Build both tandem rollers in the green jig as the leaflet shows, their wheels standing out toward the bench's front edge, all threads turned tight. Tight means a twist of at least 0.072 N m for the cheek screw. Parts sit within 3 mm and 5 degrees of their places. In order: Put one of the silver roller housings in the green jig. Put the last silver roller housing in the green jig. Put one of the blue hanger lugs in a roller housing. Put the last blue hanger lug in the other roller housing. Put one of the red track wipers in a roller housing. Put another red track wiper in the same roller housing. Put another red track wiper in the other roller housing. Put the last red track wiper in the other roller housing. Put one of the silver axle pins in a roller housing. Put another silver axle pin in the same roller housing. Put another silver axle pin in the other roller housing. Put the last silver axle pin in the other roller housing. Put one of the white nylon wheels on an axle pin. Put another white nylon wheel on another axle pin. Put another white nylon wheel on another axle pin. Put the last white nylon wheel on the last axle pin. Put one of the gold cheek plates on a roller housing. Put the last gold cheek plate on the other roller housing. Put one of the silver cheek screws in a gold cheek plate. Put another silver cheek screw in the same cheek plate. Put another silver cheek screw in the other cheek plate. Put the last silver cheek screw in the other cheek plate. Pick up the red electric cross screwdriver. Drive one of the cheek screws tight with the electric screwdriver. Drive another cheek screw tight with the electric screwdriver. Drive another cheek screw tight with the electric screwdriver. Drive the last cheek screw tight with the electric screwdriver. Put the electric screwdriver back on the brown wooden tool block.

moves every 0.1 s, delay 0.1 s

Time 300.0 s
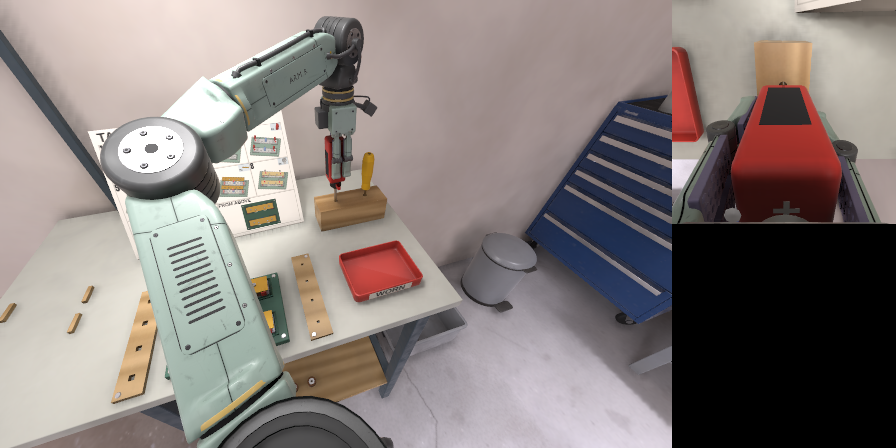C543 R501579387500600501470499595042e451540315 E482543

R500506500
hold
R500499499
hold
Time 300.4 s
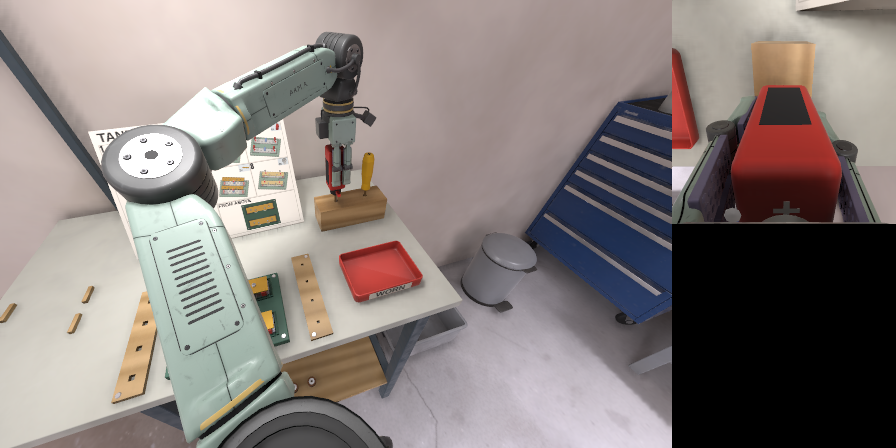C543 R501583387500600501470499595042e449541315 E482543

R500500500500500500520
hold
hold
hold
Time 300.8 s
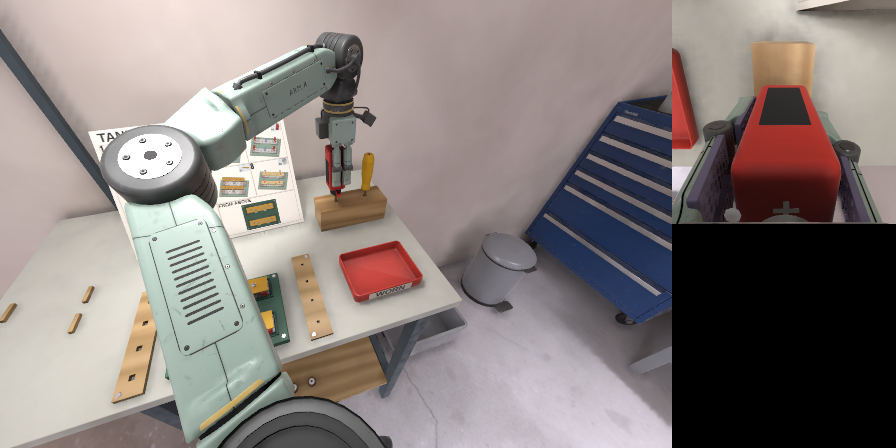C543 R501583387500600501470499595048e449541315 E482543

hold
hold
R500498500
R500485499
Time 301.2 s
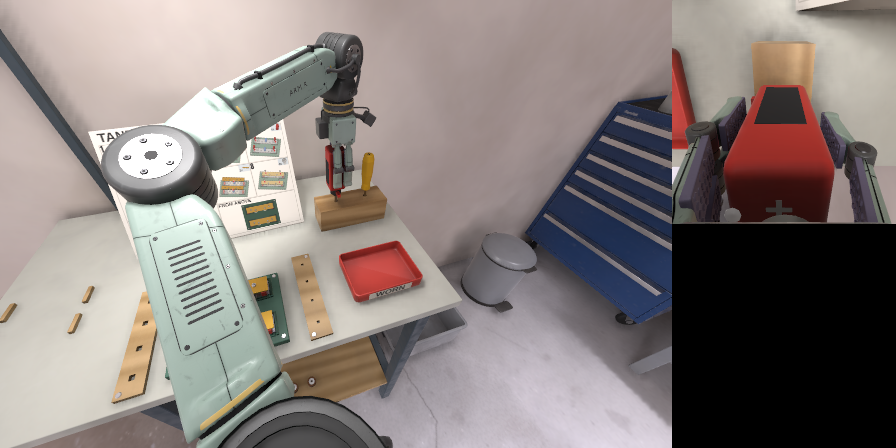C543 R501583387500600501470499595062e449541315 E482543

R500470499
R500463499
R500463500e514483498
R500463500e516482498
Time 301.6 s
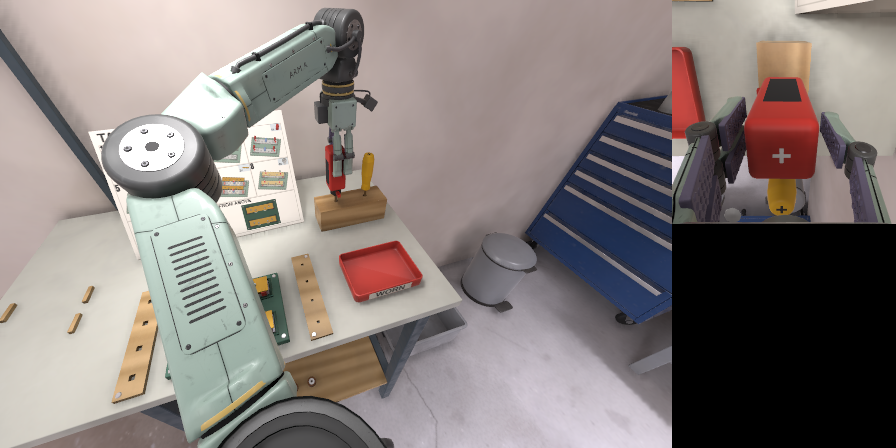C543 R501570387500600501470499595062e454536314 E482543

R499465497
R494474486
R487485473
R482493462
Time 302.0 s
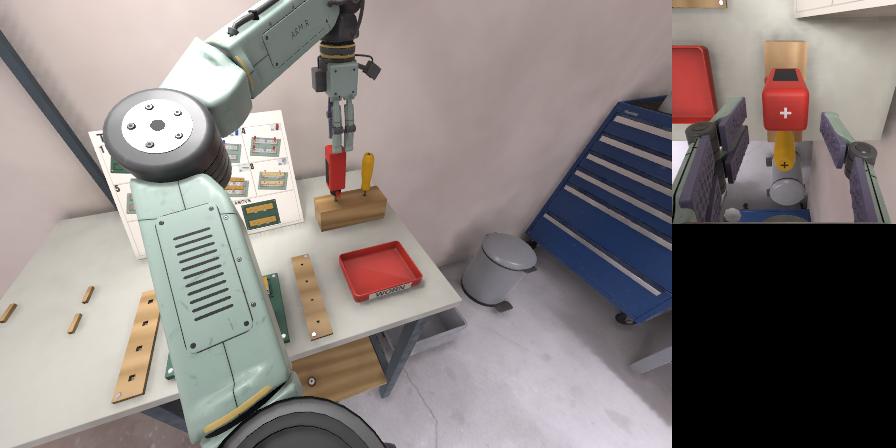C543 R500558385500600501470499595062e456531313 E482543

R479498455e463493465
R479501453e463494462
R478500453
R478500453
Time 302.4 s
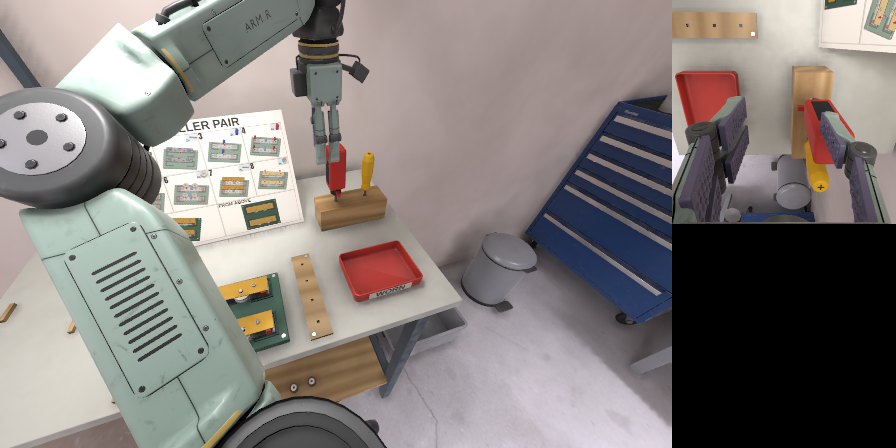C543 R492557367500600502470498595062e441528299 E482543

R478501452
R479501453
R478500453
R480500457
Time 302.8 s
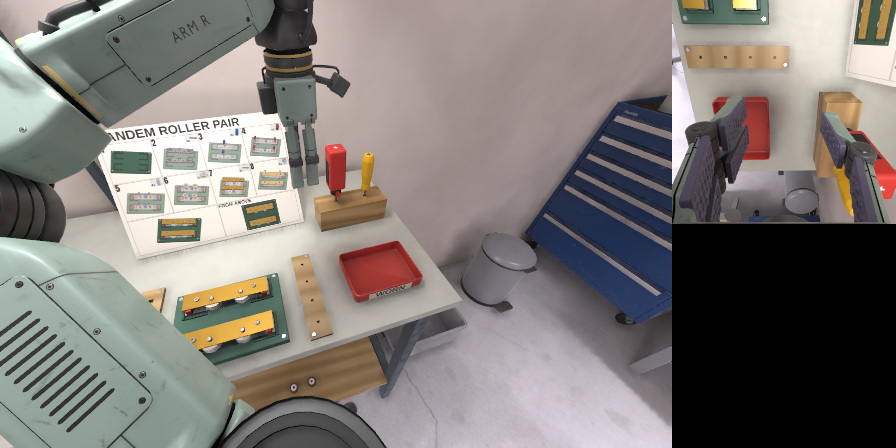C543 R483557347500600502470498595062e428530283 E482543

R483500462
R488500474
R493500485
hold
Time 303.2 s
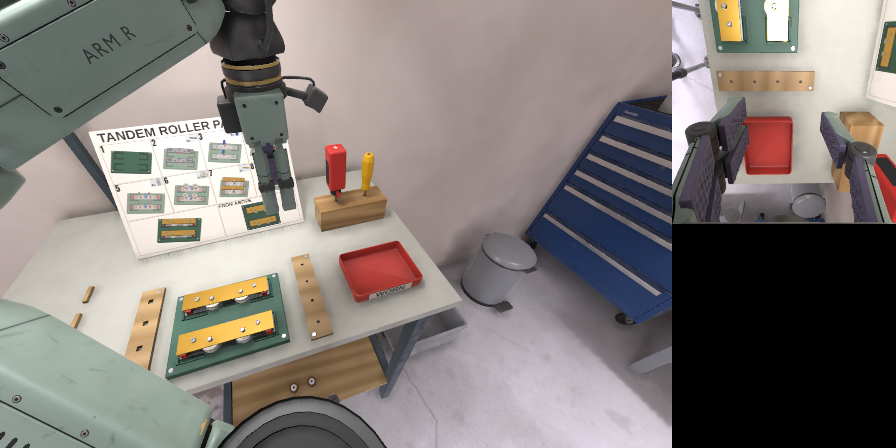C543 R475557331500600502470498595062e420533269 E482543

hold
R500500500
hold
hold
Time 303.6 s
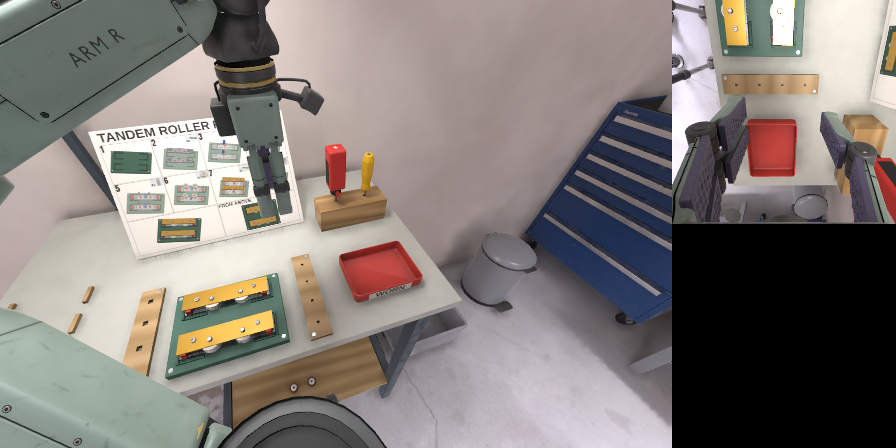C543 R475557331500600501470499595062e420533269 E482543

hold
hold
hold
hold
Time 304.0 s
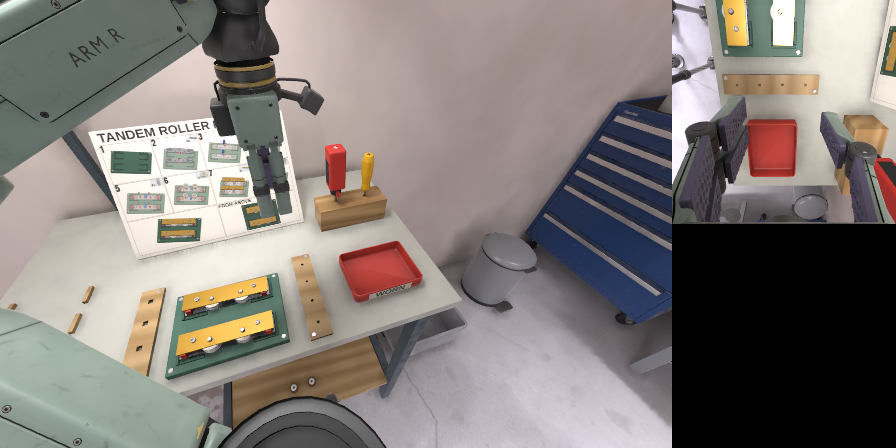C543 R475557330500600501470499595062e420533269 E482543

hold
hold
hold
hold
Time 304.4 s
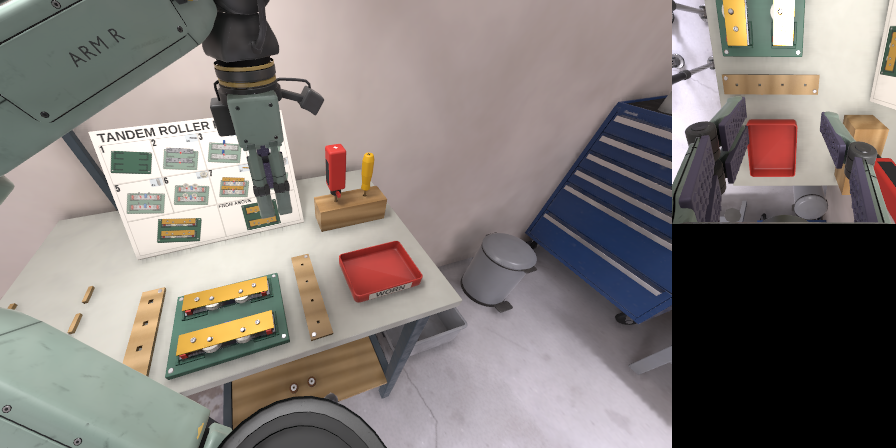C543 R475557330500600501470499595062e420533269 E482543

done
